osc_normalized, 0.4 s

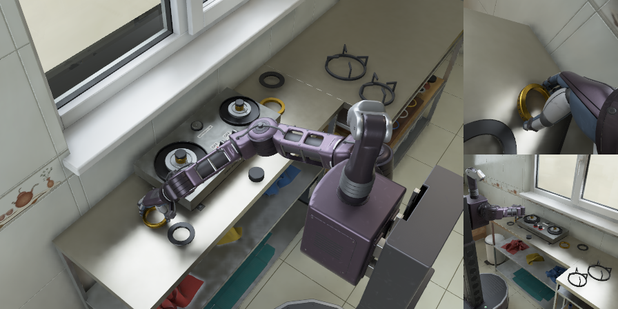R 575 117 6, 0 -1 -100, 94 35 0, 70, tips 13 -1 105, 17 83 105, 4 82 105, -10 77 102, -23 78 91. Base. Camera -135 659 1232, 41 -53 -74, -79 -61 0

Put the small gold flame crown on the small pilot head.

[0.018, -0.154, 0.480, 0.000, 0.000, 0.000, -0.37, 0.000, 0.000, 0.000, 0.000, 0.000, 0.000, 0.000, 0.000, 0.000, 0.000, 0.000, 0.000, 0.000, 0.000, 0.000, 0.000, 0.000, 0.000]
